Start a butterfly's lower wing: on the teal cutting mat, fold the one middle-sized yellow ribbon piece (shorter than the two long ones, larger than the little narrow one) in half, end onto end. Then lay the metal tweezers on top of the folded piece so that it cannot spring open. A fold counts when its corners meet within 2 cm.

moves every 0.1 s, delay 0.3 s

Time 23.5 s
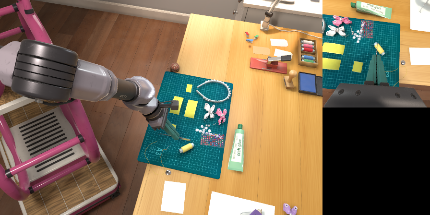C554 R512740400551585488476500403001e443610359

R496500503500501501500
R498499501
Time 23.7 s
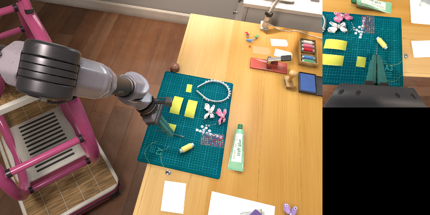C554 R509741402551585486473500404001e444611360

R499499501500501500500
hold
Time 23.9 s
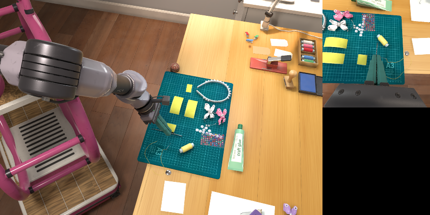C554 R508741403550585485472500404001e445611360

hold
R501499507
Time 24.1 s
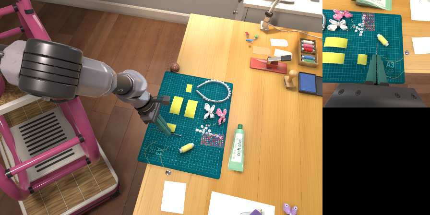C554 R508741403550585485471500404001e445611361

R503501514
R505504521
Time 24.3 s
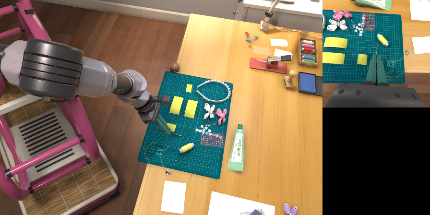C554 R508741403550585485471500404001e445611361

R506507523
R504511521
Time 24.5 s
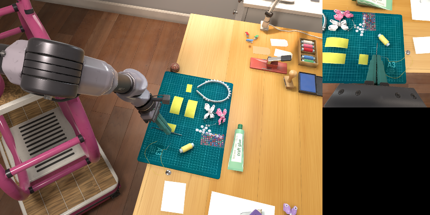C554 R508742406550585485471500404001e446612363

R503514515
R501513508
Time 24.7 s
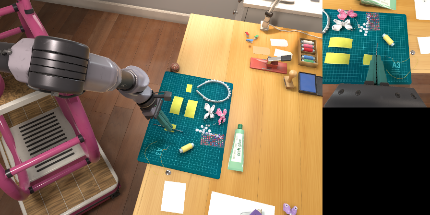C554 R510744411550585485471500404001e449614367

R501510504e503513500
R500507502
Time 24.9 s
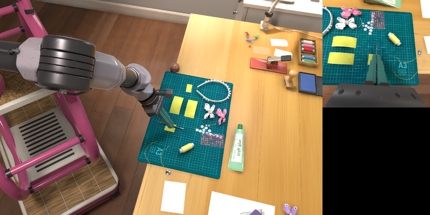C554 R510747414550585485471500404001e451617370

R499504501
hold
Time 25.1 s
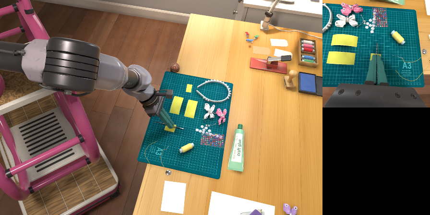C554 R511750415550585485471500404001e452620370

hold
hold
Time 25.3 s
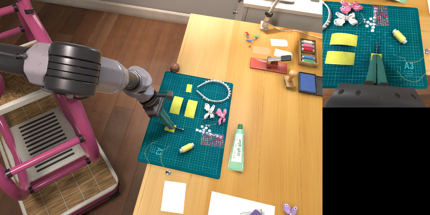C554 R511751416550585485471500404001e452621370

R499499501500500500517
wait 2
R500499500
hold
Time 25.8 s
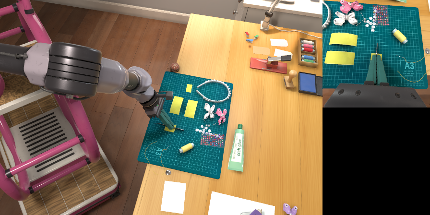C554 R511751416550585485471500404001e452621370

hold
R499494500
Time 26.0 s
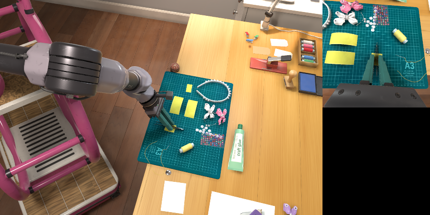C554 R511751416550585485471500404018e452621370

R498487501
R495476502500500500540
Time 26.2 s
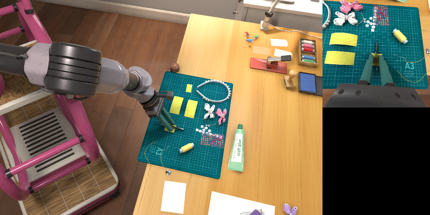C554 R511751416550585485471500404018e452621370

R490464503500500500540
R484457505500500500540e487463497
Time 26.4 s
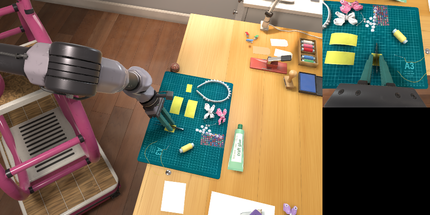C554 R511749416550585485471500404018e452619370

R479456507500500500540
R479463506500500500540
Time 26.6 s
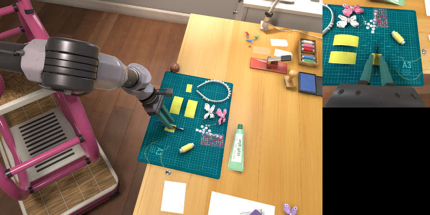C554 R510744416550585485471500404018e450612370

R485474505500500500529
R491486503
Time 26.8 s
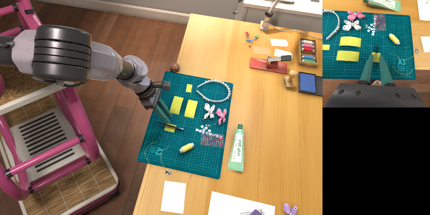C554 R506734417550585485471500404035e446604369

hold
hold
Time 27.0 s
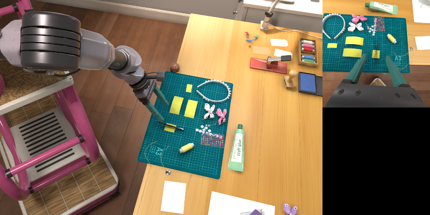C554 R501727418550585485471500404074e444598370

hold
hold
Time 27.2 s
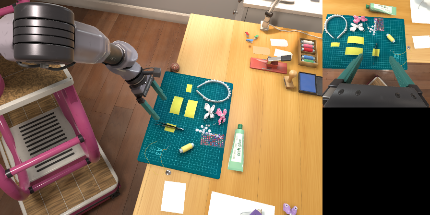C554 R500724419550585485471500404080e443597370

hold
hold
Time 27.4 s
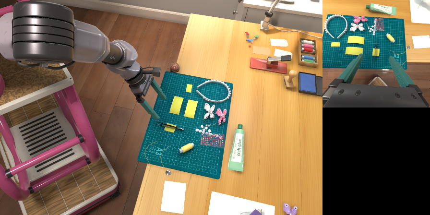C554 R500725419550585485471500404080e443597370

hold
hold
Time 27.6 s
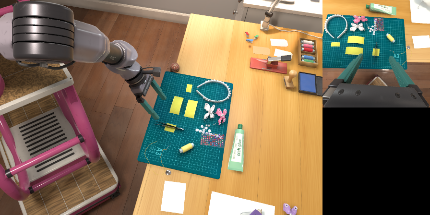C554 R500725419550585485471500404080e443597370

hold
hold
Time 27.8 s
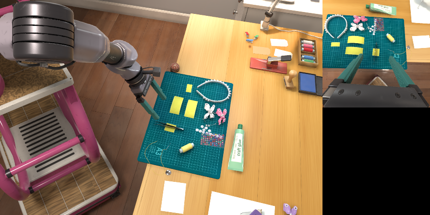C554 R500725419550585485471500404080e443597370

hold
hold
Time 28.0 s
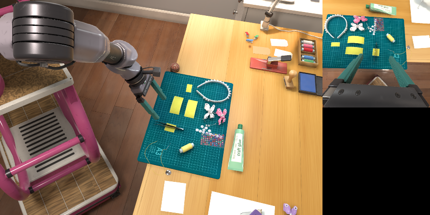C554 R500725419550585485471500404080e443597370

done
